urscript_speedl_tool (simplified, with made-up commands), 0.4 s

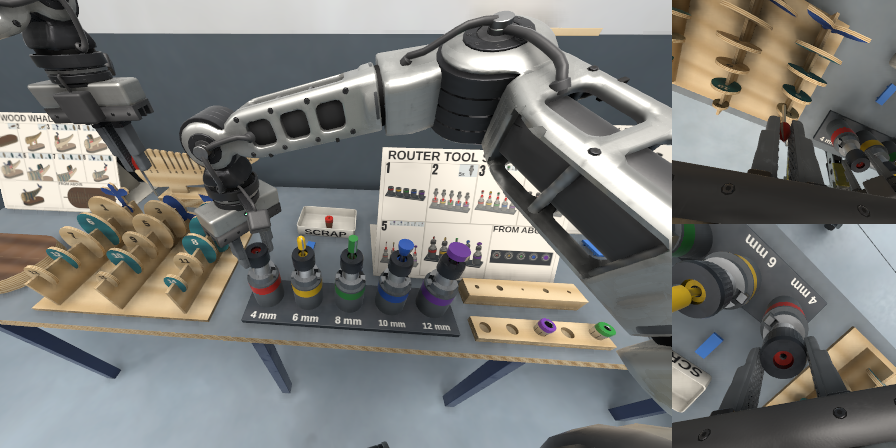R -146 310 274, -1 100 0, -63 0 -77, 41. L -344 176 360, 0 100 0, 99 0 13, 10. Base. Camera 463, 0 66 75, 100 0 0

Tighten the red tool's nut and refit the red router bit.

right: speedl(in_tool([-0.001, 0.000, 0.000, 0.01, -0.02, 2.04]), a=5)
right: rq_move(184)
left: speedl(in_tool([0.000, 0.000, 0.000, 0.00, 0.00, 0.00]), a=5)
left: rq_move(255)
set_base([0.000, 0.000, 0.000])
